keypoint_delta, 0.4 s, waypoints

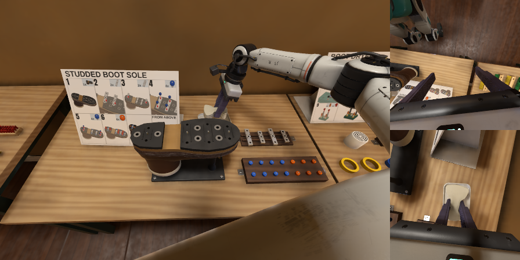R 95 509 499, -24 97 -2, -8 0 100, 27. L -453 217 88, 0 100 0, -95 0 -31, 128. Base. Head -18 52. Camera 1306, 0 79 62, 100 0 0

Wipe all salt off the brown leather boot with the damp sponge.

R469440443496501518535505503 L500500500 B500500500 E500500
